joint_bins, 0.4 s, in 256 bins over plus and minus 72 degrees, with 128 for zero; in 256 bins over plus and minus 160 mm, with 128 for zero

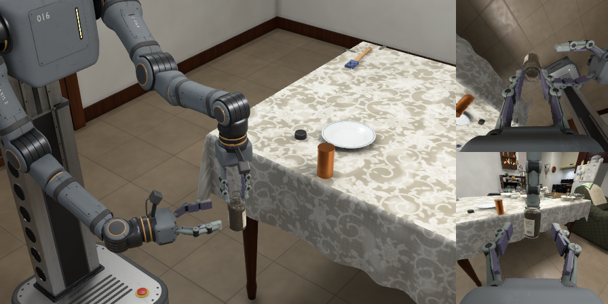R joints 17 -5 55 97 -57 69, 607 21 117, 52 85 0, 85 -52 0, 75. L joints 54 -15 45 -9 -99 -21, 641 75 169, 1 0 -100, -53 -85 -1, 33. Torso joints 756. Camera 1485 -843 1088, -58 61 -54, 74 67 -4

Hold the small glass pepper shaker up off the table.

142 122 105 132 132 116 154 128 128 128 128 128 128 56 128
